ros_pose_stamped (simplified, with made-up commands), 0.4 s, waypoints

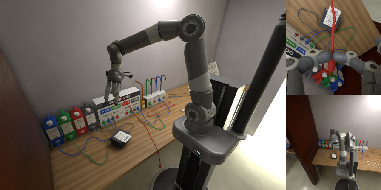R 324 -431 441, 11 -2 -99, 71 70 6, 0, tips 0 -16 158, 30 94 176, 0 8 161, -30 94 176. Base. Camera 616 266 841, -51 -71 -48, -81 59 -1
pose: {position: {x: 0.3240, y: -0.4306, z: 0.4414}, orientation: {x: 0.385, y: 0.921, z: 0.013, w: 0.052}}
gripper: {position: 0.0002}
thumb: {thumb_x: 0.0000, thumb_y: -0.0155, thumb_z: 0.1584}
index: {index_x: 0.0303, index_y: 0.0940, index_z: 0.1761}
middle: {middle_x: 0.0000, middle_y: 0.0080, middle_z: 0.1607}
ring: {ring_x: -0.0303, ring_y: 0.0939, ring_z: 0.1760}
base: {forward: 0.0000, left: 0.0000, turn_left: 0.000}

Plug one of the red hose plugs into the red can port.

pose: {position: {x: 0.3223, y: -0.4306, z: 0.4420}, orientation: {x: 0.385, y: 0.921, z: 0.014, w: 0.053}}
gripper: {position: 0.0000}
thumb: {thumb_x: 0.0000, thumb_y: -0.0074, thumb_z: 0.1534}
index: {index_x: 0.0303, index_y: 0.0941, index_z: 0.1759}
middle: {middle_x: 0.0000, middle_y: -0.0060, middle_z: 0.1517}
ring: {ring_x: -0.0303, ring_y: 0.0940, ring_z: 0.1759}
base: {forward: 0.0742, left: 0.0000, turn_left: 0.000}
